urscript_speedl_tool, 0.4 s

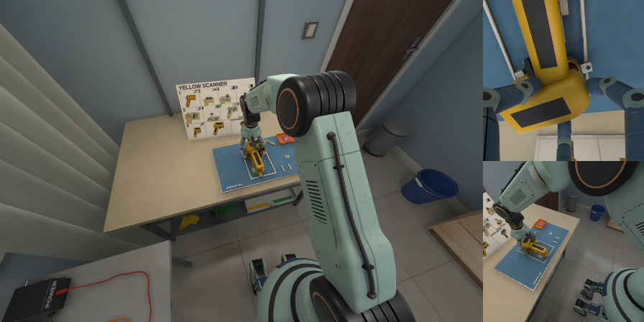R 46 616 536, 3 100 3, -92 2 40, 57, tips 0 -36 146, 30 18 146, -33 20 146. Base. Camera 1512, 0 81 58, 100 0 0

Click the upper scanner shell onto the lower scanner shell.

speedl(in_tool([-0.001, -0.002, 0.006, 0.00, 0.00, 0.00]), a=5)
rq_move(178)
set_thumb([0.000, 0.000, 0.000])
set_index([0.000, 0.000, 0.000])
set_middle([-0.004, -0.005, 0.001])
set_base([0.000, 0.000, 0.000])
